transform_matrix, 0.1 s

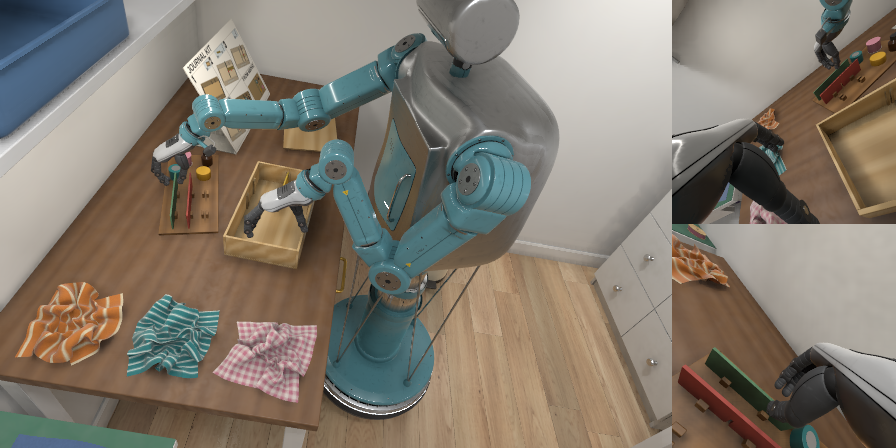R 660 -186 82, 0 0 -100, 100 4 0, 18, tips 15 31 124, 21 64 125, 4 63 125. L 400 92 179, -1 0 -100, -100 0 1, 96, tips 15 12 123, 21 -106 124, 4 -106 125. Base. Camera 465 742 853, -20 -69 -70, -98 15 14
right matrix: -0.043 0.999 0.000 0.660 0.999 0.043 0.004 -0.186 0.004 0.000 -1.000 0.082; gripper: 0.018; thumb: 0.015 0.031 0.124; index: 0.021 0.064 0.125; middle: 0.004 0.063 0.125
left matrix: 0.000 -1.000 -0.013 0.400 -1.000 0.000 0.002 0.092 -0.002 0.013 -1.000 0.179; gripper: 0.096; thumb: 0.015 0.012 0.123; index: 0.021 -0.106 0.124; middle: 0.004 -0.106 0.125
base: 0.000 0.000 0.000

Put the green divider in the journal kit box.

right matrix: -0.044 0.999 -0.001 0.660 0.999 0.044 0.004 -0.186 0.004 0.000 -1.000 0.080; thumb: 0.015 0.030 0.124; index: 0.021 0.063 0.125
